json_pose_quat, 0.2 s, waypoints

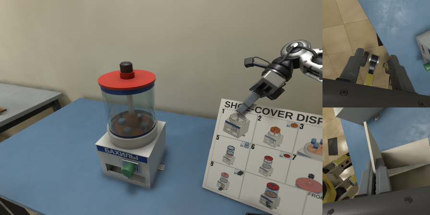R 385 -425 243, 8 66 -75, 58 -64 -50, 3. L 519 221 332, 0 0 -100, 11 -99 0, 42. Base. Head -24 30. Camera 123 -37 480, 79 -35 -50, -40 -91 0
{"right": {"position": [0.385, -0.425, 0.243], "rotation": [0.323, -0.894, -0.275, -0.141], "gripper": 0.003}, "left": {"position": [0.519, 0.221, 0.332], "rotation": [0.000, 0.998, 0.056, 0.000], "gripper": 0.042}, "base": [0.000, 0.000, 0.000], "head": [-0.417, 0.522]}

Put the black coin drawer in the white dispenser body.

{"right": {"position": [0.403, -0.400, 0.244], "rotation": [0.327, -0.886, -0.302, -0.132], "gripper": 0.000}}
